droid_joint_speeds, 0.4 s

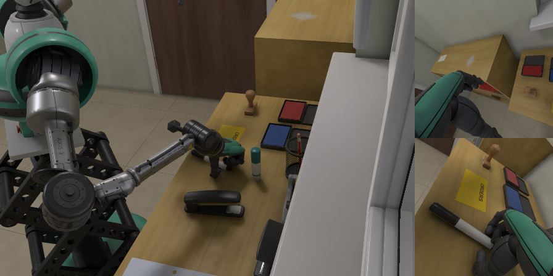R joints -24 58 16 124 63 -53 -8, 394 -316 -5, -1 2 -100, 89 45 0, 18, tips 17 22 106, 17 69 107, 6 43 73, -10 40 66, -21 39 59. L joints 120 21 -79 95 77 -97 71, 499 -14 375, 0 0 -100, -100 0 0, 96, tips 15 12 123, 21 -106 124, 4 -106 125, -13 -107 122, -28 -104 102. Torso joints 234. Camera 37 -1143 775, 29 75 -59, 90 -42 -9

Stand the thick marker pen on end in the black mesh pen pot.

[-0.01, 0.01, 0.04, 0.04, 0.01, -0.03, 0.02, 0.89, 0.000, 0.017, -0.004, 0.002, -0.015, -0.005, 0.000, -0.001, -0.009, 0.000, 0.000, -0.006, 0.002, 0.000, -0.008, 0.00, 0.01, 0.00, 0.01, 0.00, 0.00, 0.00, 0.00, 0.000, 0.000, 0.000, 0.000, 0.000, 0.000, 0.000, 0.000, 0.000, 0.000, 0.000, 0.000, 0.000, 0.000, 0.000, 0.000]
